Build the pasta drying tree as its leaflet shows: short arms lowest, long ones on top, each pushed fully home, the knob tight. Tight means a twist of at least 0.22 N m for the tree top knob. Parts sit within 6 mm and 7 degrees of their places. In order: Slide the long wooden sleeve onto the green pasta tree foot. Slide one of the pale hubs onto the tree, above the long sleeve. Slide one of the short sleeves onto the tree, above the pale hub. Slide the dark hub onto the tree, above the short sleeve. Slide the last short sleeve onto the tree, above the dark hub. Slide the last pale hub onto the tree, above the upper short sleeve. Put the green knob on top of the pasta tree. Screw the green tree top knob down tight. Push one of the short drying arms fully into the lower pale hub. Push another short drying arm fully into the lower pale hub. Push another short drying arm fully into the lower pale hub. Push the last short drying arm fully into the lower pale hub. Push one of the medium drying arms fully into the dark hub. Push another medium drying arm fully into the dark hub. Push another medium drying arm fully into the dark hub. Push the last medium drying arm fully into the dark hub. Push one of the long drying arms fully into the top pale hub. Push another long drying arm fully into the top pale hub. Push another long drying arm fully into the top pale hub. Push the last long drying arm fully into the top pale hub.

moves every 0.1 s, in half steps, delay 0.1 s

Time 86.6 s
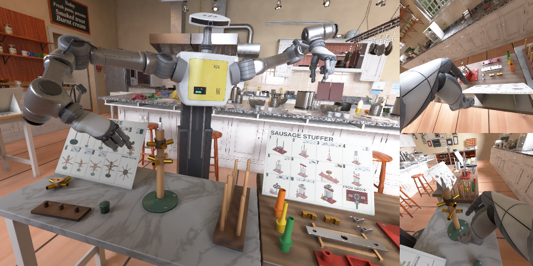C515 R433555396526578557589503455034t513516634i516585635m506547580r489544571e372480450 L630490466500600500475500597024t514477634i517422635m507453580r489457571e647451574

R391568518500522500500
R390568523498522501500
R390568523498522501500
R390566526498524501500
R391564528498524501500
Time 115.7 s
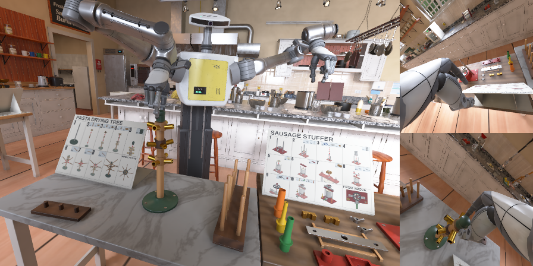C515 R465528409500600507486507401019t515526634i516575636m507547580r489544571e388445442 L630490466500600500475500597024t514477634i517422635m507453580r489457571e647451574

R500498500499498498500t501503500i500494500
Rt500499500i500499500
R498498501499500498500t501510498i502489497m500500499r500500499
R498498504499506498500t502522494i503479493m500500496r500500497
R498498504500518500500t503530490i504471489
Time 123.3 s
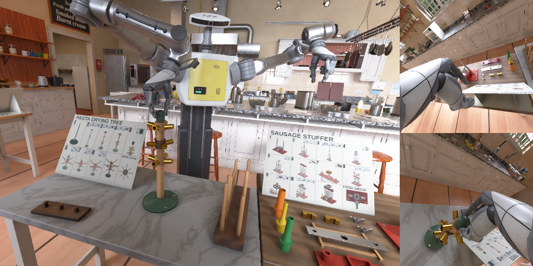C515 R465528410506600503413507452014t515529634i521570635m507547572r489544564e407446428 L631491466500600500475500597024t514477634i517422635m507453580r489457571e647451574

R500498500500616500500t504528490m500501497
R500498500500616500500
R498498501501616502500t504528491r500501499
R497498499501616502500e492522496
R497498499500616500500
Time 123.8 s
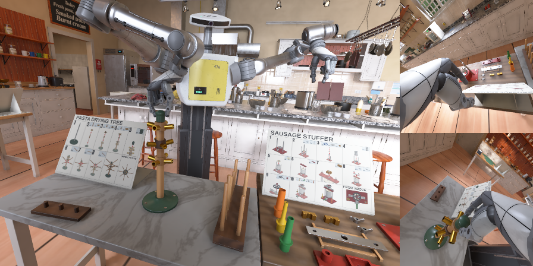C515 R466528410506600498409507541014t515529634i521570635m507548568r489545561e411450424 L631491466500600500475500597024t514477634i517422635m507453580r489457571e647451574

R496498501500616500500
R496498501500616500500e457512519
R496498501500616500500
R496498501499616498500t506529490r500501499
R494498502501618497500
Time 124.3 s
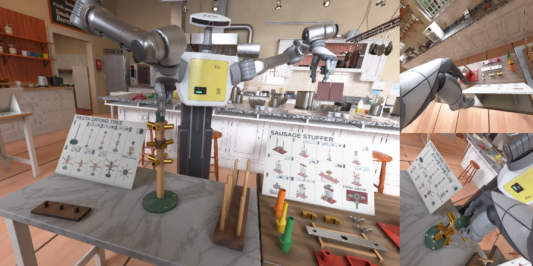C515 R467528409500600493498507600014t515529634i521570635m507548568r489546561e399454429 L631491466500600500475500597024t514477634i517422635m507453580r489457571e646451574

R494498502501616497500
R492498503501616497500t507529490e432496560
R492498503501616497500t507529490e434490566
R493498504501616497500t508529489e436490570
R493498504501616497500t508529489e443488570
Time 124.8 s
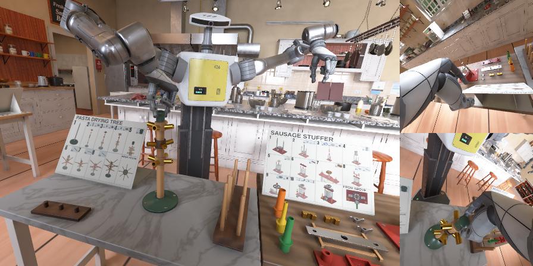C515 R466528409494600495578508562014t515529634i521570635m507548568r489547560e386453441 L631491466500600500475500597024t514477634i517422635m507453580r489457571e646451574

R493498504501612497500t508529490
R494498506501604497500t508528490
R497496507501584497500t504515496i499484495
R500496507499558498500t500499500i500499500
R500496507499534498500i501500500
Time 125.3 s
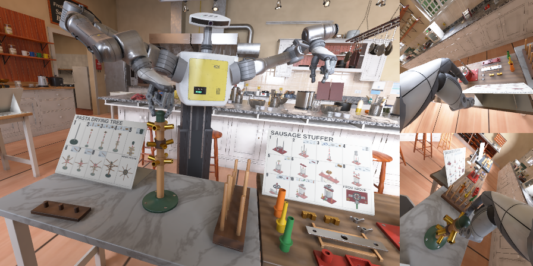C515 R465528408493600501597507475014t515529634i520571635m507548568r489547560e376449455 L630491466500600500475500597024t514477634i517422635m507453580r489457571e646451574

Rt500499500i501500500
R499498506500496500500i501500500
R499498503500482500500t500499500
R498500501500460500500t499496500i501504500m500500501r500500501
R499500503500432500500t499494500i499506500m500499506r500498505
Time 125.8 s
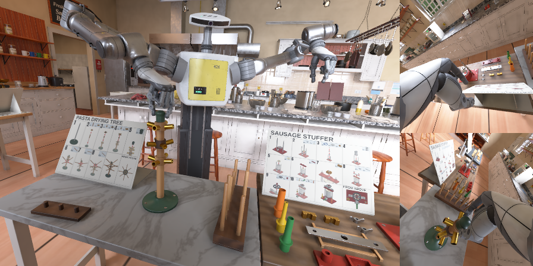C515 R466528409494600501595506469019t515526634i521574636m507548568r489547560e375449456 L631491466500600500475500597024t514477634i517422635m507453580r489457571e647451574

R499500503500408500500t499496500i496506499r500499505
R499500503500394500500t500499500i496502499m500500507r500499506e540512442
R499500503500388500500m500500506r500499506
R501498504500386500500i499499500m500500505
R501500504501386502500r500498504
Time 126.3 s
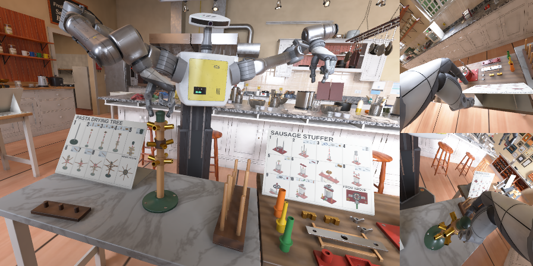C515 R465528409495600496590506544025t514522634i517579635m507547577r489545567e382452446 L630491466500600500475500597024t514477634i517422635m507453580r489457571e647451574

R499500506499384503500m500500502
R498500504499384503500e577500436
R498498504499384503500
R497498502499384503500
R497498502498386504500
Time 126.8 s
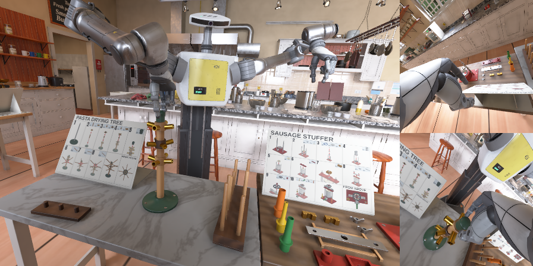C515 R466528410502600494499506600024t514522634i517579635m507547580r489543571e401454428 L631491466500600500475500597024t514477634i517422635m507453580r489457571e646451574

R496498501498386504500e560482471
R496498501498386504500
R496498501498384504500
R496498501497384502500
R494498499497384502500e516476502
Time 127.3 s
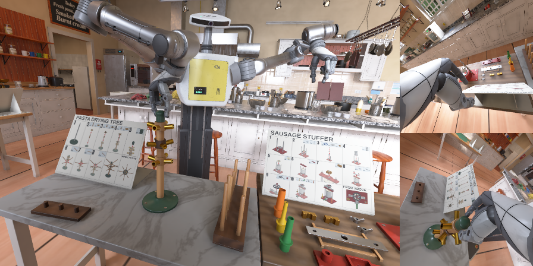C515 R466528410507600498414507551024t514522634i517579635m507547580r489543571e411450424 L631491466500600500475500597024t514477634i517422635m507453580r489457571e646451574

R494498499497386502500
R496498498497386502500
R496498498497386499500e469480526
R496498498497384499500
R496498498497384499500
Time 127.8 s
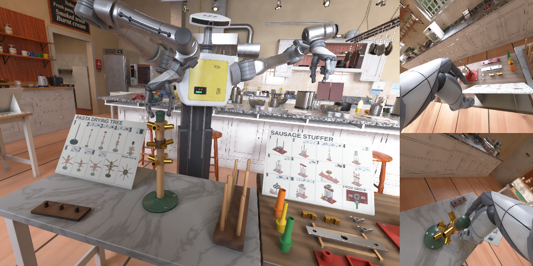C515 R465528410506600504408507462024t514522634i517579635m507547580r489543571e408446427 L631491466500600500475500597024t514477634i517422635m507453580r489457571e646451574

R498498497497390499500
R499496498496398498500e423498561
R497496499496416498500t500503500i499498500
R498496501498442497500t501504500i500496500
R500498500498468497500i500496500
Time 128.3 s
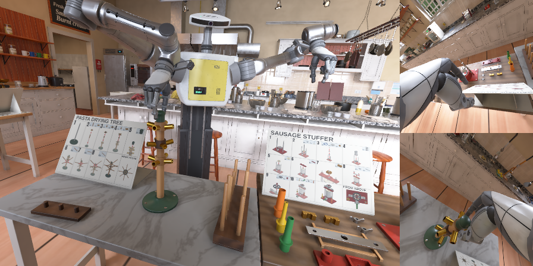C515 R465528409500600507480506402022t514524634i516578635m507547580r489543571e389445442 L631490466500600500475500597024t514477634i517422635m507453580r489457571e647451574

R500498500t501503500i500496500
Rt501503500i500496500
R498498501499500498500i500496500
R498498501t500498500i500498500
Rt500509498i501490498m500500499r500501499
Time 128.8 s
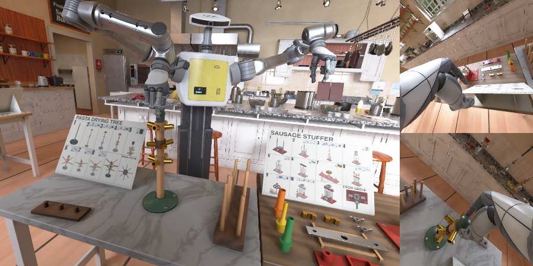C515 R465528409500600506489506401017t515527634i516573636m507547580r489543571e387446444 L631491466500600500475500597024t514477634i517422635m507453580r489457571e647451574

R498498501500506500500t502521495i503480494m500500496r500500497
R498498501500518500500t503529491i505472489
R499498503500542500500t502528491m500500496r500500497
R499498503500568500500t503529490i503472489m500500497r500500497e559490451
R501496502500592500500t503529490m500500497r500500497
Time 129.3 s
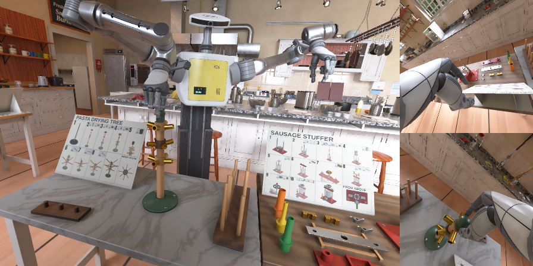C515 R465528409502600506469507405013t515529634i521570635m507547576r489543568e393445438 L630490466500600500475500597024t514477634i517422635m507453580r489457571e647451574

R502496503501606502500t503529490m500500497r500501497
R501498504499614503500t504529490m500500497r500501497e580506444
R499498503499616503500t504529490m500500497r500501497
R499496503499616503500t504529490m500500497r500501497
R498496504501616502500t504529490m500500497e535520474
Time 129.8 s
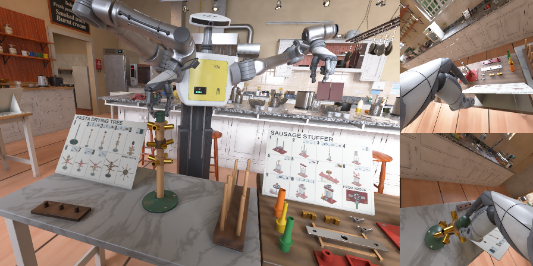C515 R465528410506600503408507461014t515529634i517571635m507547571r489544563e407446428 L631491466500600500475500597024t514477634i517422635m507453580r489457571e647451574

R497498502500616500500t504529490m500501498r500501498
R497496502500616500500t504529490m500501498r500501499
R497496502500616500500t504529490r500501499
R497498502501616502500t504529490e482518502
R497496502502616499500t504529490
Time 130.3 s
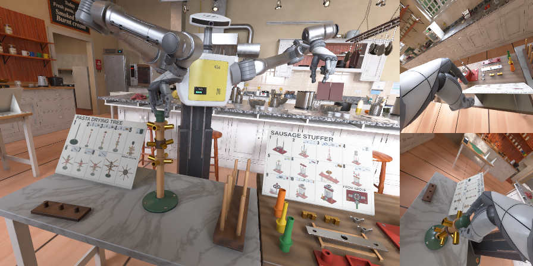C515 R466528410506600496419507559014t515529634i517570635m507548568r489546560e410452424 L631491466500600500475500597024t514477634i517422635m507453580r489457571e646451574

R498496501502616499500t504529490
R497496502502616499500t504529490
R497496502502616499500t504529490e441506535
R497496502501616497500t504529490
R497496502499616498500t504529490
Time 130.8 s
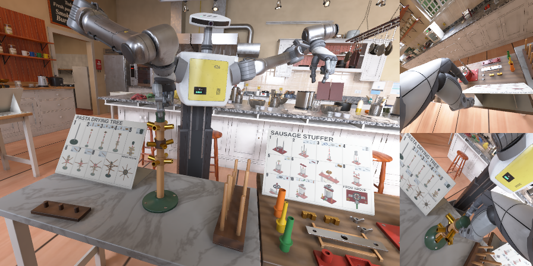C515 R466528409499600493508507599014t515529634i517570635m507548568r489546560e399455429 L631491466500600500475500597024t514477634i517422635m507453580r489457571e646451574

R497496502501618497500t504529490
R497496502501618497500t504529490e434492566
R497496502501616497500t504529490i504473490
R497496502501616497500t504529490
R495496503501612497500t504529490
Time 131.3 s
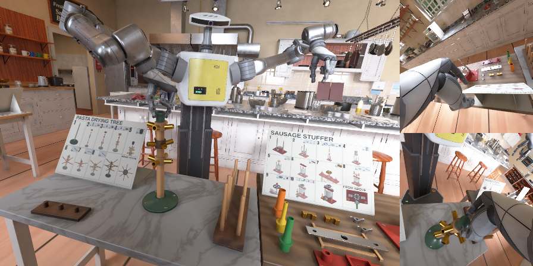C515 R466529409493600496589508545014t515529634i517570635m507548568r489546560e383453444 L631491466500600500475500597024t514477634i517422635m507453580r489457571e646451574

R495496503501604497500t504529490
R498496504498584497500t502515496i502485496
R501496504498558497500t500499500i500499500
R501496504499532498500t500499500i500500499e500484510
R499496503500514500500t500499500i500500499
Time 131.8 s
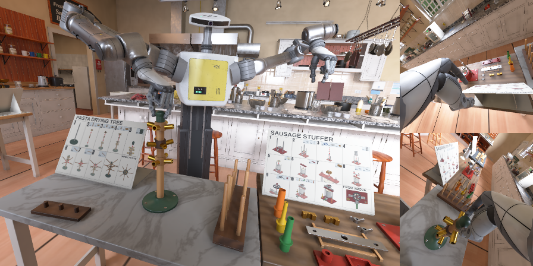C515 R465528409494600502593506464016t515528634i517572636m507548568r489546560e375449457 L630490466500600500475500597024t514477634i517422635m507453580r489457571e647451574

R499496503500498500500i500500499
R499498503500482500500t500499500
R498498504500458500500t499496499i500504500m500500501r500500501
R498500504500432500500t499495500i500506501m500499506r500498505
R499500503500410500500i500506501m500498508r500499506
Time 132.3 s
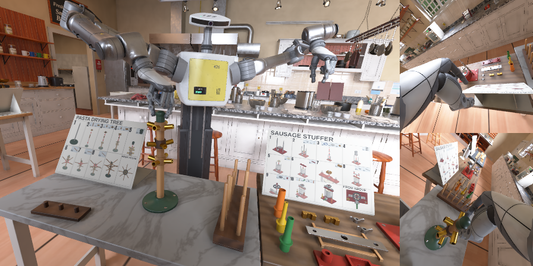C515 R466528409493600501596507474020t514526634i517575635m507548568r489546560e375449456 L631491466500600500475500597024t514477634i517422635m507453580r489457571e647451574

R501500502500394500500t500499500i500502500m500498508r500499506
R502500503500388500500m500500506r500499506e551514432
R501500504502384499500t500501500m499501504
R499498506501384502500m499501503r500499503
R499498506501386502500i499500500
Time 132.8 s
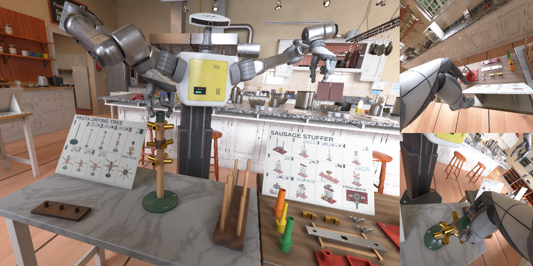C515 R466528409497600495572506569024t514523634i517579635m507547579r489544570e388455438 L631491466500600500475500597024t514477634i517422635m507453580r489457571e647451574

R498498504499386503500m500500501e576500437
R498500504499386503500r500500501
R497500502499384503500
R497500502498384504500i500499500e568488461
R496498501498386504500
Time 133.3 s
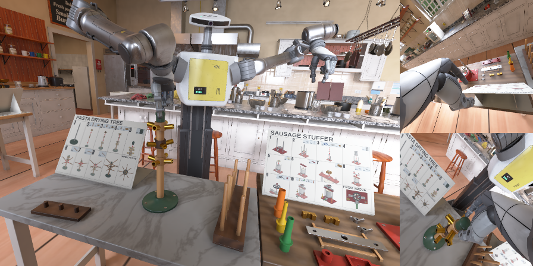C515 R466528410503600494488506599024t514523634i516579635m507547580r489543571e401455428 L631491466500600500475500597024t514477634i517422635m507453580r489457571e646451574

R496498501498386504500
R496498501498386504500
R496498501497386502500e530476494
R494498499497384502500
R494498499497384502500
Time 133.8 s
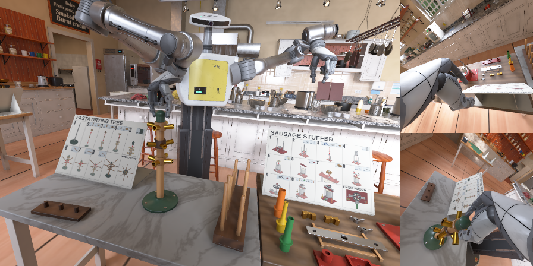C515 R465528410507600499406507532024t514523634i516579635m507547580r489543572e411449424 L631491466500600500475500597024t514477634i517422635m507453580r489457571e646451574

R496498498498386501500
R496498498497386499500e467476527
R496498498497384499500
R497496499497384499500
R499496498497390499500
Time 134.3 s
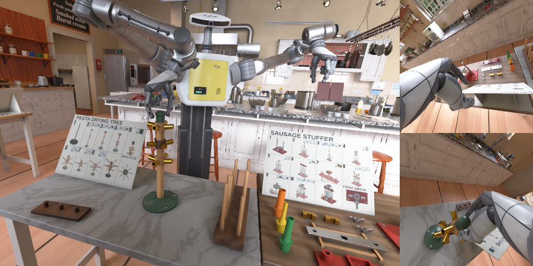C515 R465529410505600505418507444024t514523634i516579635m507547580r489543572e405445429 L631491466500600500475500597024t514477634i517422635m507453580r489457571e646451574

R499498498496398498500e422500560
R499498498498416497500t500503500i500497500
R497496499498442497500t501504500i500495500
R497496499498468497500t501504500
Rt501504500i500495500
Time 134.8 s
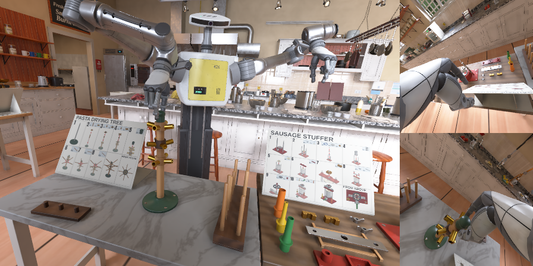C515 R465528409500600507486507401020t514526634i516576635m507547580r489543572e387446443 L630490466500600500475500597024t514477634i517422635m507453580r489457571e647451574

Ri500495500
Rt500499500i500495500
Rt500501500i500499500
R498500501500502500500t501511497i501490497m500500499r500500498
R499500503500508500500t502522494i503481493m500500496r500500497
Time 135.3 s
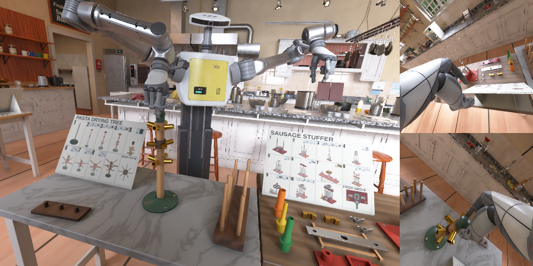C515 R465528409500600507488507401016t515527634i517572636m507547580r489543571e387446444 L631491466500600500475500597024t514477634i517422635m507453580r489457571e647451574

R499498503500520500500t503527492i504475491r500500497
R499498503500534500500t503528491i504474490m500500497r500500497
R501498502498548501500t503528490i504473490m500500497r500500497e545490463
R501498502498562501500t502528490m500500497r500500497
R501496502500576500500t502528490m500500497r500501497
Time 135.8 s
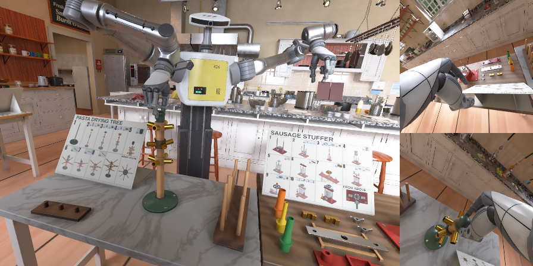C515 R465529409503600506456506411013t515530634i520571635m507547574r489544566e394445437 L630490466500600500475500597024t514477634i517422635m507453580r489457571e647451574

R501498502500588500500t503527491m500500497r500501497
R500498500498592501500t503527490m500500497r500501497e565504454
R500498500499594503500t503528490m500500497r500501497
R500498500501594502500t504528490m500501497
R500498500500596500500t504529490r500501498e536512475
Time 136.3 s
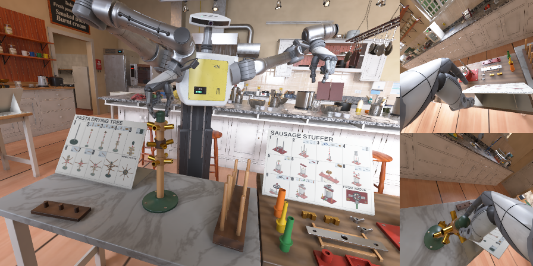C515 R465529410506600503405507470013t515529634i520570635m507547569r489545562e408447426 L631491466500600500475500597024t514477634i517422635m507453580r489457571e647451574

R500498500500596500500t504528490m500501498r500501499e536494485
R499498498500596500500t504528490r500501499
R499498498500594500500e512508492
R497498499500594500500
R497498499500596500500
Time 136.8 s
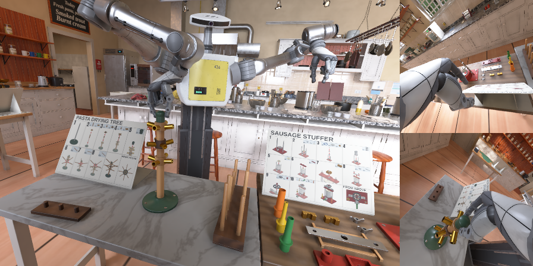C515 R466529410506600497410507543014t515529634i520570635m507548567r489546560e412448424 L631491466500600500475500597024t514477634i517422635m507453580r489457571e647451574

R496498498500596500500
R494498499500596500500e472512509
R496498501500594500500
R496498501500594500500
R493496500501596497500
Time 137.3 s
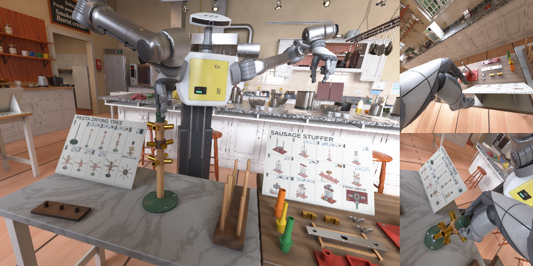C515 R466529410501600494472506596014t515529634i520570635m507548567r489546560e407451426 L631491466500600500475500597024t514477634i517422635m507453580r489457571e646451574

R494496502501596497500
R494496502499596498500t507528490
R494496502500596500500t507529490
R493496504502596499500t507529490
R493496504501594497500t507528490
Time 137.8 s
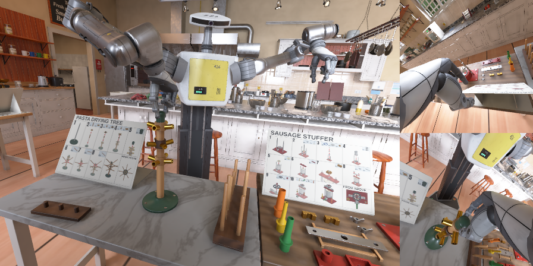C515 R466529409496600494553507585014t515529634i520570635m507548567r489546560e393453434 L631491466500600500475500597024t514477634i517422635m507453580r489457571e646451574

R493496504501594497500t508529490
R493496504499596498500t508529490
R494496506499596498500t508529490i500474490
R494496506501592497500t508529490
R496496505501584497500t509529490i502475490e474482544
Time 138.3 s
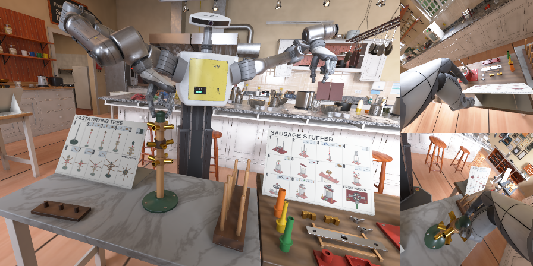C515 R466529409493600499599507510014t515529634i516570635m507548567r489546560e378452450 L631491466500600500475500597024t514477634i517422635m507453580r489457571e646451574

R498496504499574498500t509529490
R499496506499560498500t508528490
R500496507499544498500t509528490
R499494506499530498500t509529490i501474490
R498494504500518500500t509529490
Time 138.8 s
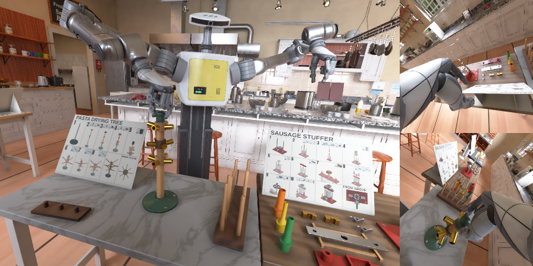C515 R465529409494600502593506465014t515529634i520570635m507548567r489546560e375448456 L630491466500600500475500597024t514477634i517422635m507453580r489457571e646451574

R499494503500510500500t509529490
Rt509529490
Rt510529489i502475490
Rt510529489
Rt505515496i500487496
R501492504t500500501i501500500
Rt500499500
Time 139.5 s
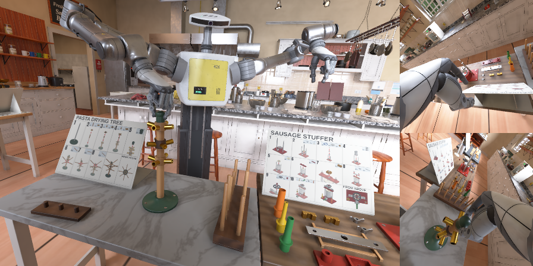C515 R465529409494600502592506462015t515529634i518571635m507548567r489546560e375448457 L630491466500600500475500597024t514477634i517422635m507453580r489457571e647451574

Ri501500500
Rt500500499i500500499
hold
Rt499496500i500504500m500500501r500500501
Rt499493500i499508501m500499506r500498505
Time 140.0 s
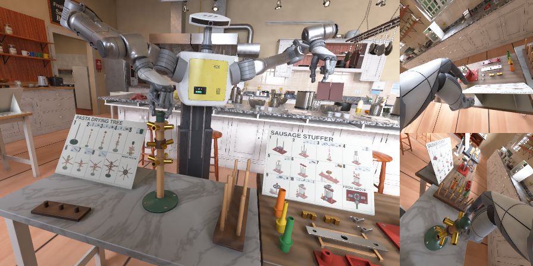C515 R466528409494600502592506461019t515526634i518574635m507548567r489546560e375447457 L631491466500600500475500597024t514477634i517422635m507453580r489457571e647451574

Ri498509500m500498508r500497507
Rt499497500i498504500m500498508r500497507
R497496502i499500500m500500506r500499506
R497490502t500501500m500501505
R499480503
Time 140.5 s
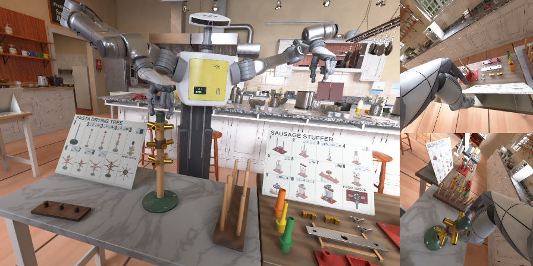C515 R465528409494600502592506461028t514520634i516581636m507546578r489543569e375447457 L631491466500600500475500597024t514477634i517422635m507453580r489457571e647451574

R499472503r500500501
R499458503
R499442503
R499426503
R499418503
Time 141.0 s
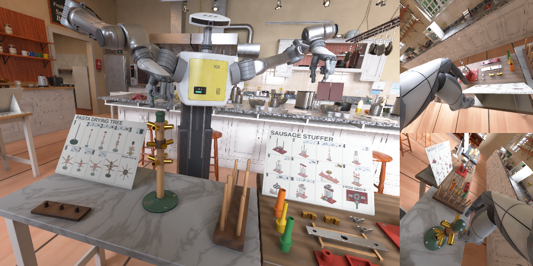C515 R466517409494600502592506461027t514521634i517581636m507547580r489543571e374446461 L631491466500600500475500597024t514477634i517422635m507453580r489457571e647451574

R498420501e502480513
R498428501
R499442503
R499462503
R498480501
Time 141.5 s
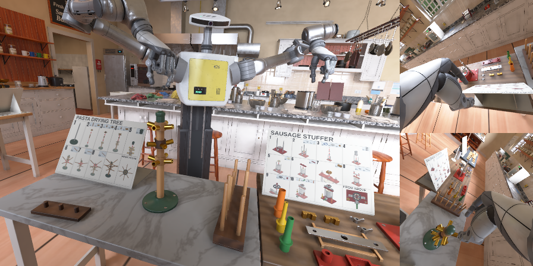C515 R466501409494600502592506461027t514521634i517581636m507547580r489543571e374443463 L631491466500600500475500597024t514477634i517422635m507453580r489457571e647451574

R498492501
hold
hold
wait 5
B500500494
B500500484
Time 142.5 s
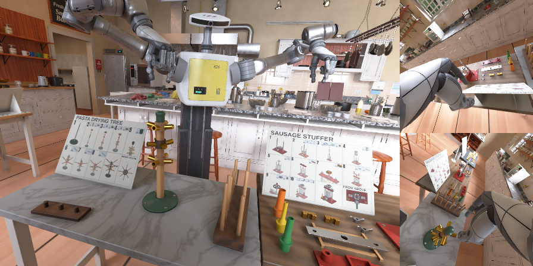C515 R465498409494600502592506461027t514521634i517581636m507547580r489543571e374442464 L631491466500600500475500597024t514477634i517422635m507453580r489457571e647451573

B500500472
B500500461
B500500450
B500500441
B500500433
